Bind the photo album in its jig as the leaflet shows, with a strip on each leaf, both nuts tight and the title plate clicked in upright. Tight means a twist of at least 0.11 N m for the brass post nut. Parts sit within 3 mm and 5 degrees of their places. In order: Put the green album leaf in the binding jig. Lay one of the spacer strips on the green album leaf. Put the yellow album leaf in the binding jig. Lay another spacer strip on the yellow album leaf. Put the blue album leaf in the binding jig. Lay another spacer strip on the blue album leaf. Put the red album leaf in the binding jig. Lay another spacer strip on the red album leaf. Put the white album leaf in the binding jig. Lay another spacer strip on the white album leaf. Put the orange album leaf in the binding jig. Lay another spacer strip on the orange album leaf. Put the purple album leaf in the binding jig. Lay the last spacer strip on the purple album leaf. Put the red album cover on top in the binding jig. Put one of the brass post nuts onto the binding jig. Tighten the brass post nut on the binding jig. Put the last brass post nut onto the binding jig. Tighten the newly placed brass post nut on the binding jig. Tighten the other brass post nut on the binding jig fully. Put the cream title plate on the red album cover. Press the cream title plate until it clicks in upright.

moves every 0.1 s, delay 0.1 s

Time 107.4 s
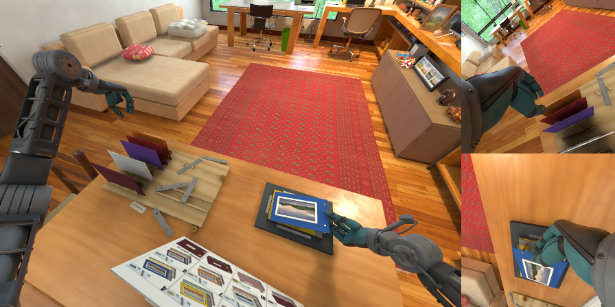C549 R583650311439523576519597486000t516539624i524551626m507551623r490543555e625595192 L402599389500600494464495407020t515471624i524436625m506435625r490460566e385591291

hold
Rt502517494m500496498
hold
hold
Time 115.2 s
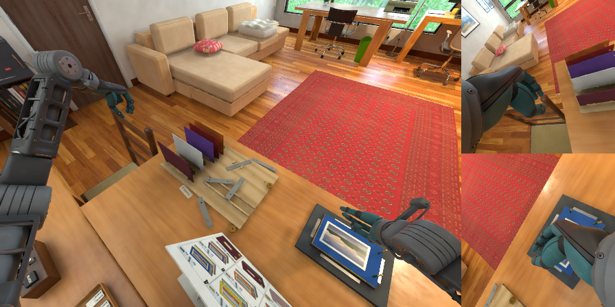C548 R592635305459553574567573485011t515534624i524560626m506560625r490541566e627587190 L403598386500600494464495407020t515471624i524436625m506435625r490460566e385590289

hold
hold
hold
R499496502500501501500t500495500i500505500m500505500
R498491504499503503500
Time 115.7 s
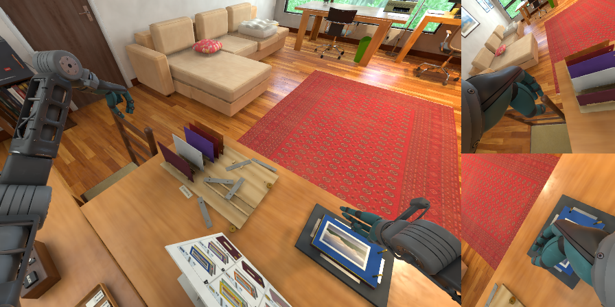C548 R592635305459553574567573485012t515534624i524561626m506560625r490541566e627587190 L402598386500600494464495407020t515471624i524436625m506435625r490460566e385590289

R497483507499506506500
R496476510498509509500
R493471513498512512500
R491470515498513513500
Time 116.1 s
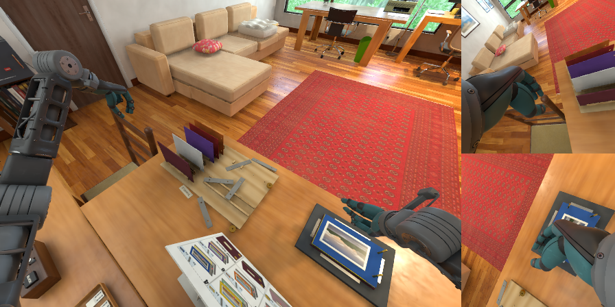C548 R590626309462550577557579477021t515529624i524565626m506565625r490541566e626586194 L402598386500600494464495407020t515471624i524436625m506435625r490460566e385590289

R491472515497514513500
R491475515496514513500
R490478515496514513500
R490481515496514513500
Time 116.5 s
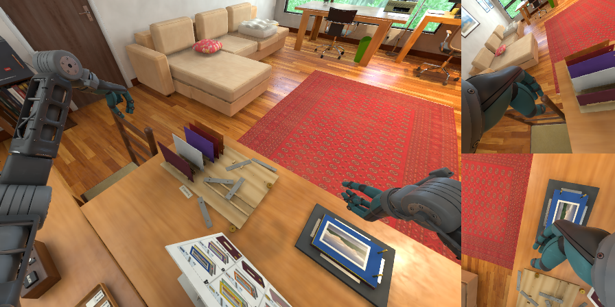C548 R587615315468547582535586464021t515529624i524565626m506565625r490541566e624585203 L402598386500600494464495407020t515471624i524436625m506435625r490460566e385590289

R489483514496514513500
R489484513496515512500
R488486513496515512500
R488487513495515512500
